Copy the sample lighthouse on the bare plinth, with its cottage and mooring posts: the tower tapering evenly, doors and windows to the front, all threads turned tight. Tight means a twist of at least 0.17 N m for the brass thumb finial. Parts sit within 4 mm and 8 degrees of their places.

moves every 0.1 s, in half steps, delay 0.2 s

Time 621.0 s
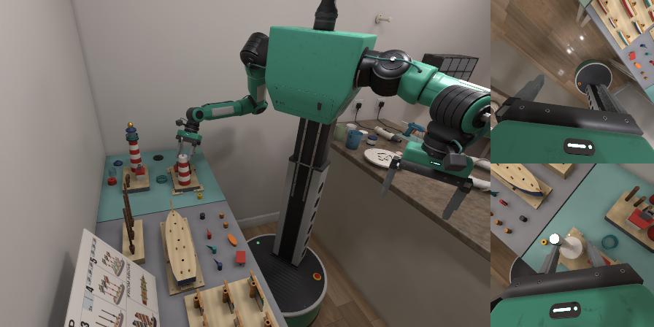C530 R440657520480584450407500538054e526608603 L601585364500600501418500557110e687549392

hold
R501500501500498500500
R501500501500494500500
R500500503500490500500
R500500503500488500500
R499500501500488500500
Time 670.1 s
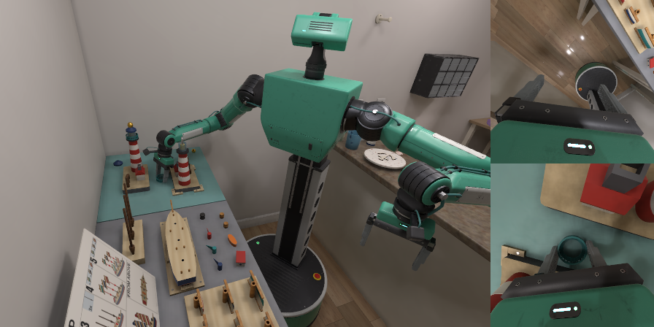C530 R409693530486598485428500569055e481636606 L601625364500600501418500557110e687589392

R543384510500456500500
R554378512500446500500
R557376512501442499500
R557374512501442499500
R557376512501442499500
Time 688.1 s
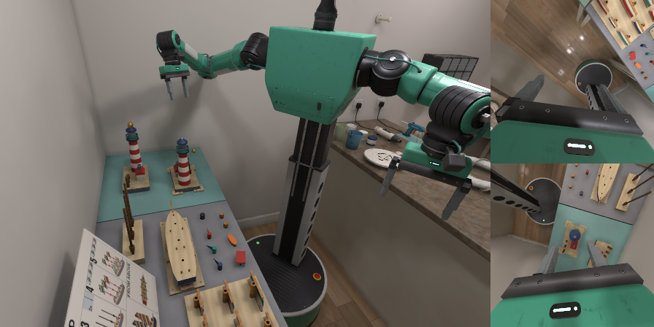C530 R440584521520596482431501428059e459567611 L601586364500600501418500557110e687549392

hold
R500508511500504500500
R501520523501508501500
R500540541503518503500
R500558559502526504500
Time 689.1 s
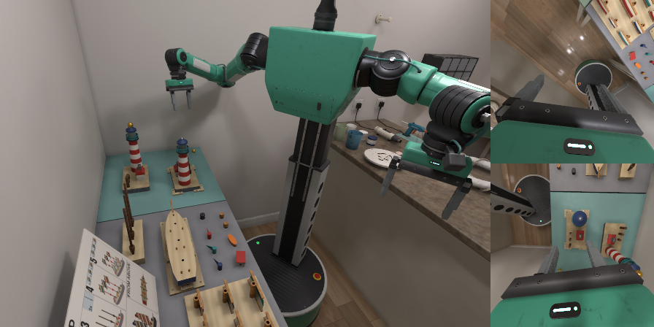C530 R439604539511598481413500450056e482579619 L601586364500600501418500557110e687549392

R497598595509540502500
R495596594509540502500
R495598596509540502497e588546475
R497600595509540502497e579556464
R498600593509542502500e565542468
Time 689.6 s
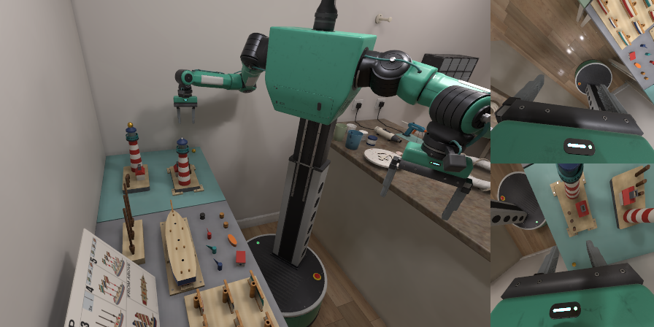C530 R437630563503599485401501484056e511585622 L601586364500600501418500557110e687549392

R498598593510542501500e549526477
R497598595508540500500e534524477
R497598595508540500500
R495598594508540500500
R495598594507540498500
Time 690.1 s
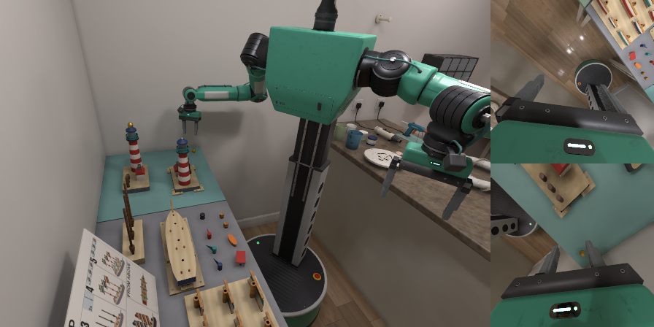C530 R437656588499600492402501521053e527595615 L601586364500600501418500557110e687549392

R497598589507540498500
R496590575507534498500
R497580557504524498500
R496556534503514500500
R498536514e489518485
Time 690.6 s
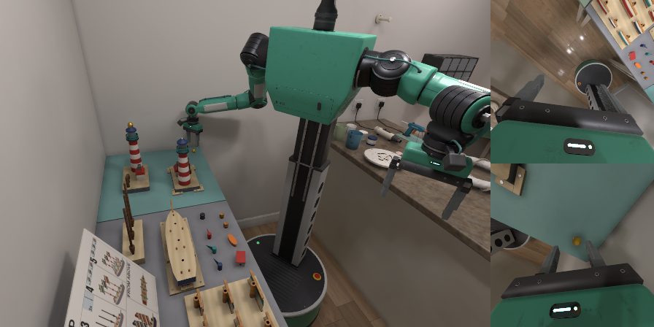C530 R437681610500600499414501552053e527602609 L601586364500600501418500557110e687549392

R499518504501502501500
hold
R499498501
hold
hold
hold
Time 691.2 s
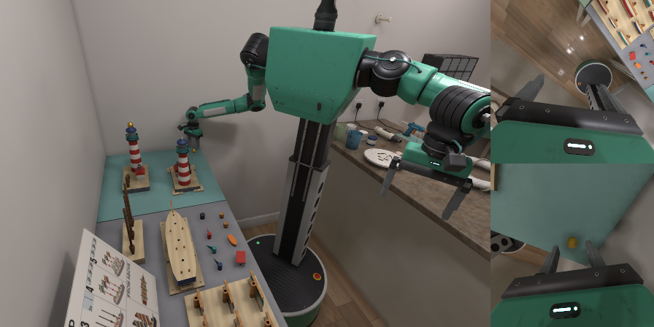C530 R436688612500600500417500555053e525606606 L601586364500600501418500557110e687549392

R500506500500500500495
R500514500500500500487
R500526500
R500532500500500500496
R501528501
R500520503
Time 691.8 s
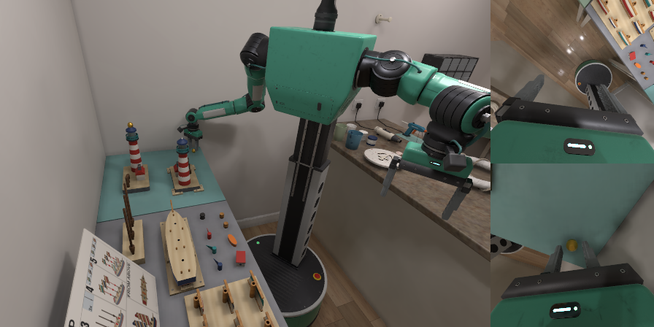C530 R436692612500600500417500555036e524606605 L601586364500600501418500557110e687549392

R500510503
hold
hold
R501500501500500500481
hold
hold
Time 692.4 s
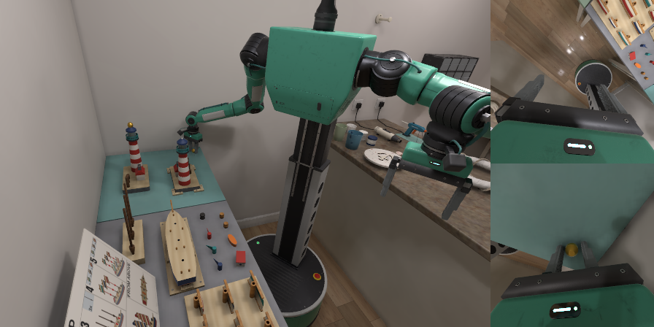C530 R436695612500600500417500555036e523608604 L601586364500600501418500557110e687549392

hold
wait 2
R501486501500500500504
R501470499500498500500
R500442489500490500500
R500420476500478500500
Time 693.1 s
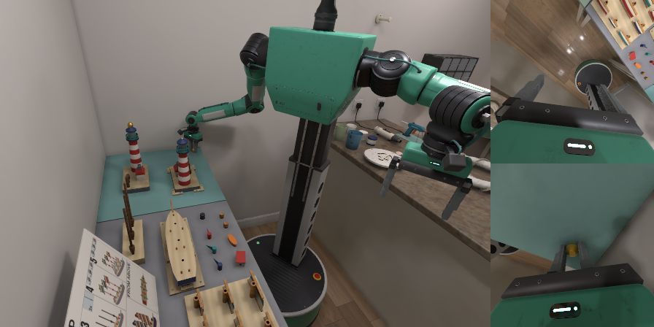C530 R436694612500600500417500555024e523607604 L601586364500600501418500557110e687549392

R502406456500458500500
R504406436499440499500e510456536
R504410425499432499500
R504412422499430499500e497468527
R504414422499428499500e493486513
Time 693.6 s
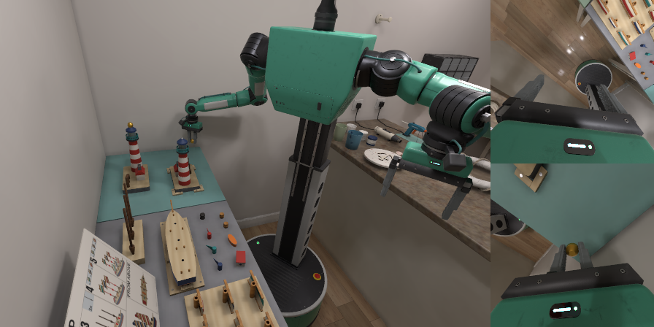C530 R437672601500600501403500524024e527599612 L601585364500600501418500557110e687549392

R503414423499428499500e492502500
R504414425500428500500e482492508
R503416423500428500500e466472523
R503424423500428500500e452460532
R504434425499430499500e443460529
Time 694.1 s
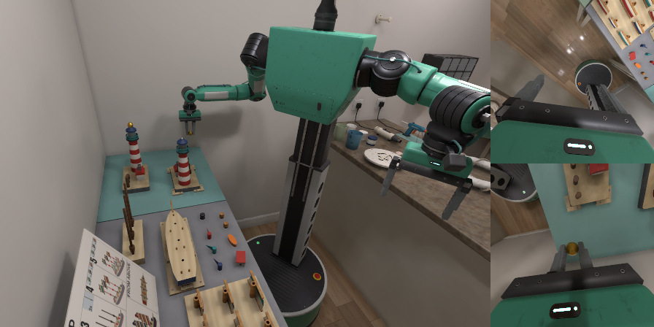C530 R438650581499600501408500461018e525594616 L601586364500600501418500557110e687549392

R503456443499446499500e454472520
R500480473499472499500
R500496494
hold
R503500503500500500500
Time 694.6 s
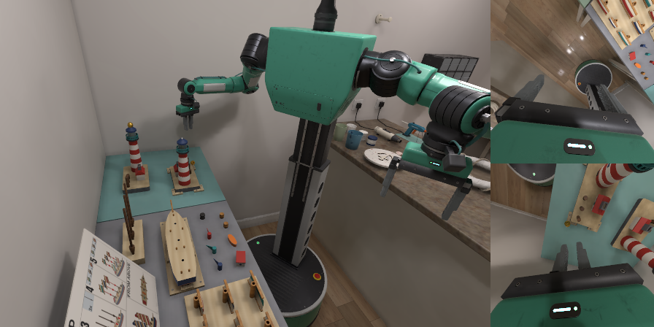C530 R438638567500600500434500425018e514586622 L601586364500600501418500557110e687549392

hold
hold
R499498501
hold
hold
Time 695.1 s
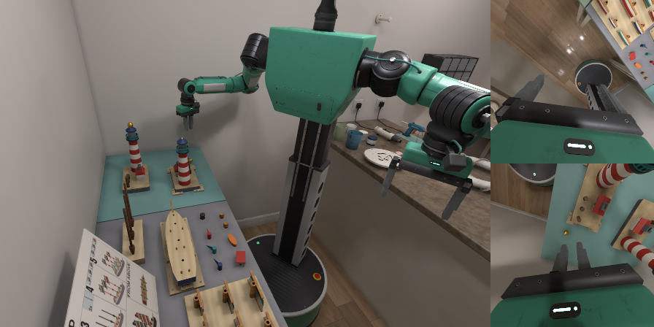C530 R439638567500600500434500425018e514586622 L601586364500600501418500557110e687549392

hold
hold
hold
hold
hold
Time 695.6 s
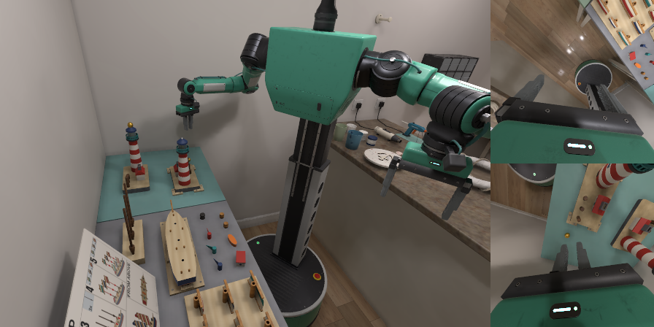C530 R438638567500600500434500425018e513586622 L601586364500600501418500557110e687549392

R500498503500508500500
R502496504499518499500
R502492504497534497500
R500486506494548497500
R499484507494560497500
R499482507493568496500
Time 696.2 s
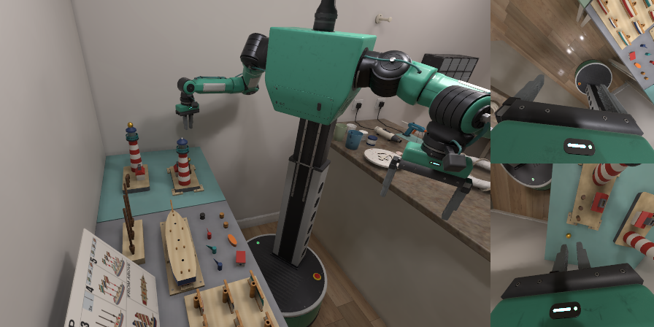C530 R438637568501600500425500434018e514588621 L601586364500600501418500557110e687549392

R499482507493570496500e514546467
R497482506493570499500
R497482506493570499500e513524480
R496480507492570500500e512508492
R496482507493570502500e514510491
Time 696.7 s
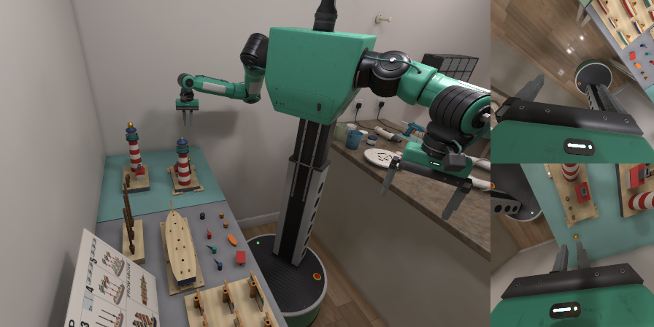C530 R438633569501600493401500487018e518598613 L601586364500600501418500557110e687550392

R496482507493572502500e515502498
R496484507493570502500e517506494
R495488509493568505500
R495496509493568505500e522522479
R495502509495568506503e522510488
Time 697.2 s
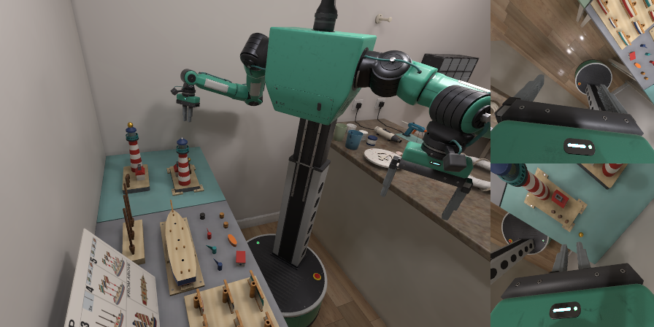C530 R437628570494599488410500544018e522600611 L601585364500600501418500557110e687549392

R496508510496564504500
R496514510496564504500
R496518510497564506500
R496524510499562507504
R496530510499562507500
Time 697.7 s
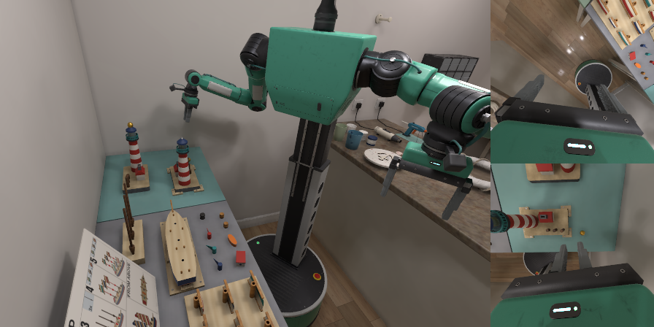C530 R435629572482598491457500590021e528606605 L601586364500600501418500557110e687549392

R495534512499560507503
R496538513500560506500
R498542511500560506503
R498546511502558507500
R499548513503556506503
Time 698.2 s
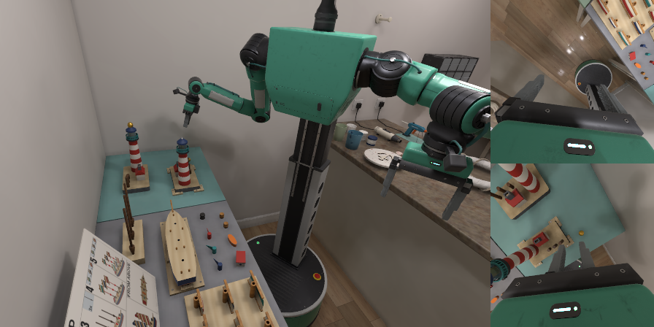C530 R434637574475597503511500599028e533617591 L601586364500600501418500557110e687549392

R499550513503556506500
R499552513503556506504
R499552513503556506500
R502552513504556504503
R502552513504556504500
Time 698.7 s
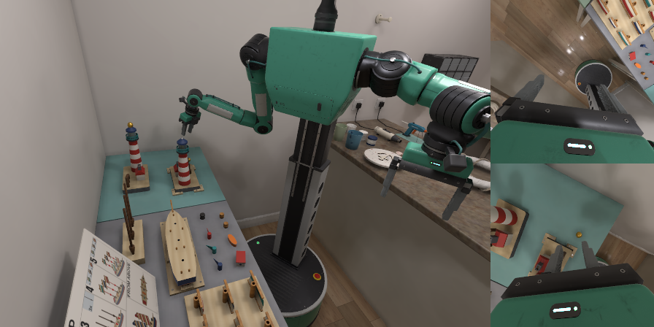C530 R433650577475595518559500581038e535626574 L601586364500600501418500557110e687549392

R500552511504556504503
R502552510504556501500
R502552510504558501504
R503552511507556501500
R505556510507556501500e470510450
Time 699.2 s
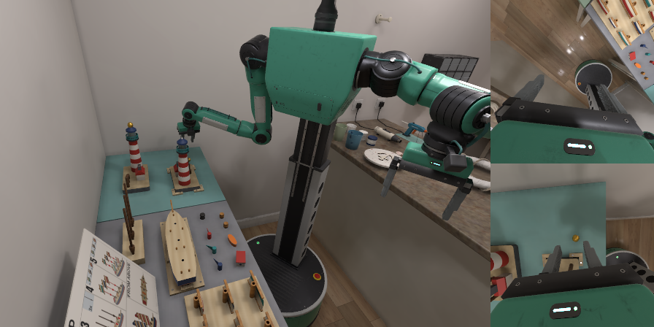C530 R433664579485594532591500541044e532632556 L601586364500600501418500557110e687549392

R503564508506550500500
R502570507504542501500
R502558504503526500500
R502540504500510500503
R500518503
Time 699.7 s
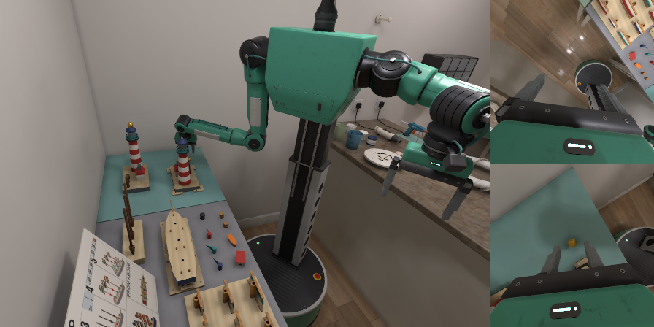C530 R434679581502592540600500496048e524634543 L601586364500600501418500557110e687549392

hold
R500500500500500500500
hold
hold
hold
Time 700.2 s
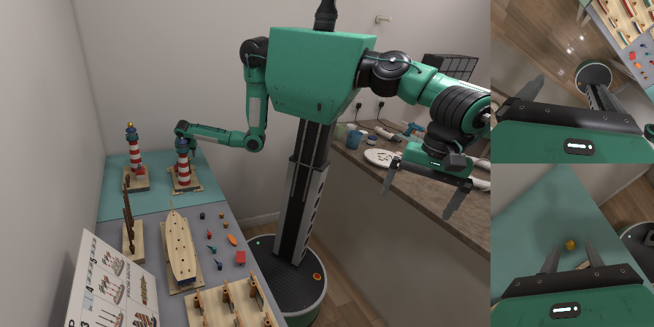C530 R434685581504591540600500491051e523635541 L601586364500600501418500557110e687549392

hold
hold
R500500503
R499500504
R499502504
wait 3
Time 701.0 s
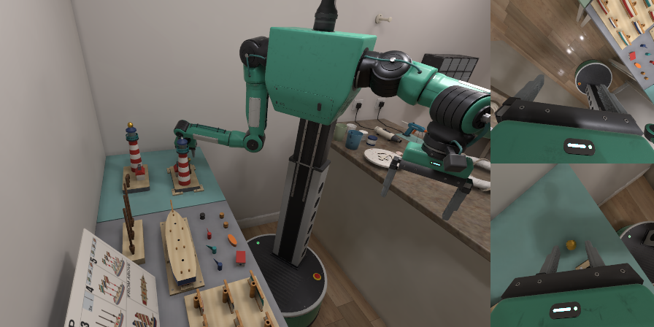C530 R434685581504591540600500491051e523635541 L601586364500600501418500557110e687549392

R500508503500500500497
R499516504
R497522506500502500495
R497526506500504500491
R497528506
R499528507499502501500
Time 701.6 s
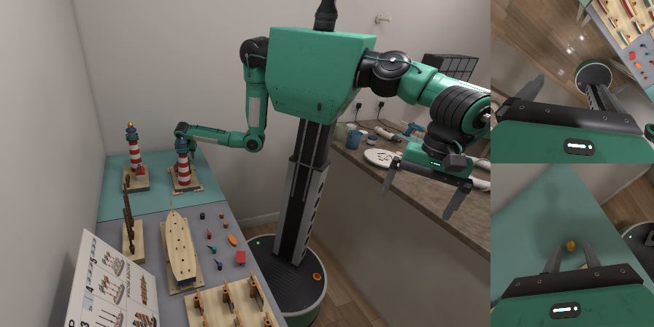C530 R434688582504591541600500490043e523635541 L601586364500600501418500557110e687549392

R500524506
R499518504500502500500
hold
R500504503500500500497
hold
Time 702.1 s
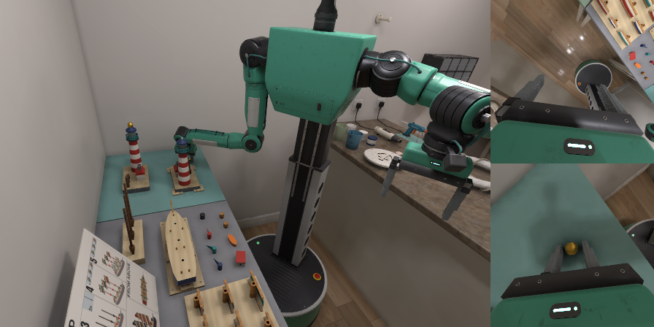C530 R434694582505591540599500488039e521635541 L601586364500600501418500557110e687549392

R500500503500500500479
hold
hold
hold
R500502503500500500491
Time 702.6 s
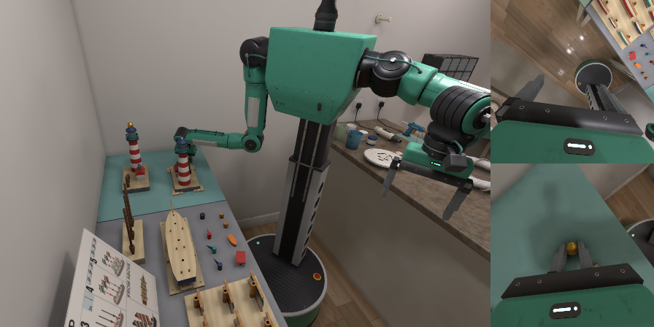C530 R434695582505591540599500488023e521635541 L601586364500600501418500557110e687549392

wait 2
R500488503
R500474503
R500452503
R501442501496502502500e502500507
R504444504482508502500
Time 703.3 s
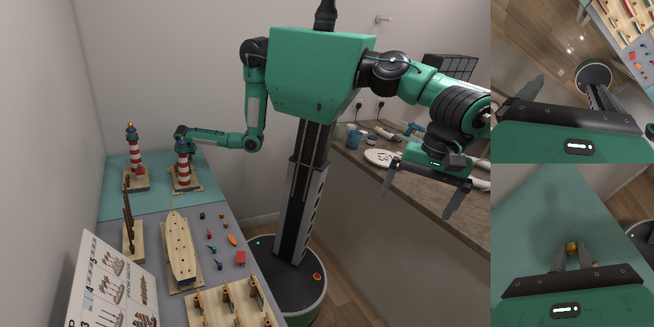C530 R433691583505591540599500488023e521635541 L601586364500600501418500557110e687549392

R507458507466514504500
R507480507455518508500
R507496507449520511500
R506502505450522513500
R506502505451522515500
